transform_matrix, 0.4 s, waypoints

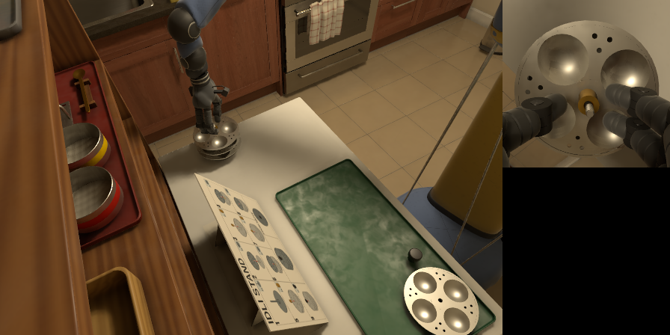R 670 -732 130, 0 5 -100, 84 55 3, 35, tips 0 -30 176, 15 27 178, -15 28 178. Camera 1028 29 912, -33 -52 -79, -76 64 -11
matrix: -0.547 0.837 0.001 0.670 0.836 0.547 0.049 -0.732 0.040 0.028 -0.999 0.130; gripper: 0.035; thumb: 0.000 -0.030 0.176; index: 0.015 0.027 0.178; middle: -0.015 0.028 0.178

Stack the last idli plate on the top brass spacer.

matrix: -0.641 0.768 0.001 0.663 0.767 0.640 0.051 -0.673 0.038 0.034 -0.999 0.165; gripper: 0.116; thumb: 0.000 -0.075 0.177; index: 0.015 0.071 0.178; middle: -0.015 0.071 0.179
